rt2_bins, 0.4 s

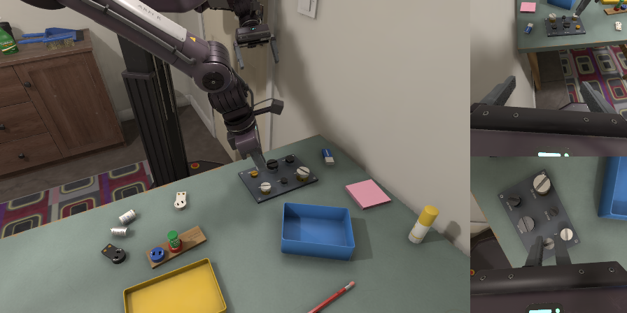R 411 -376 73, 33 10 -94, 30 -95 0, 18. L 326 12 175, 38 -65 -66, -88 -47 -4, 110. Camera 512 -910 548, -23 73 -64, 96 26 -5

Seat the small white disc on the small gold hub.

0 114 141 106 127 129 142 255 128 128 128 128 128 128 0
